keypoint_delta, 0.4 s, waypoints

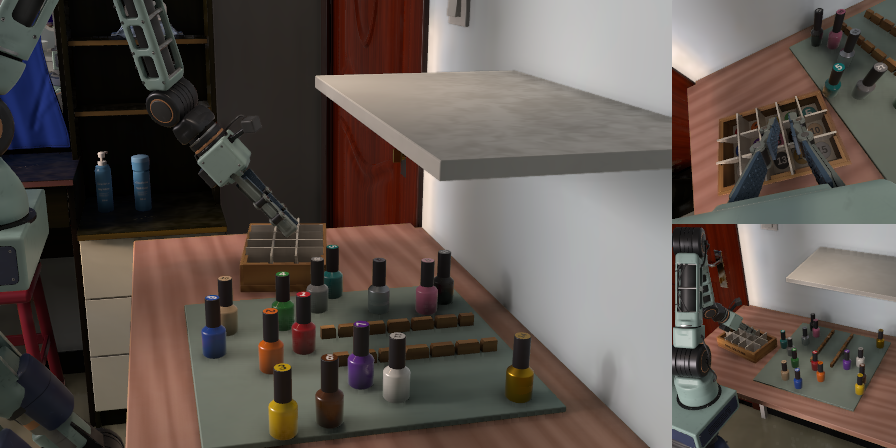R -88 436 1404, 66 75 0, -1 0 -100, 20. Base. Camera 536, 0 30 95, 100 0 0

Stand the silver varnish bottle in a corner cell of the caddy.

R618454415485520452438520432 B500500500
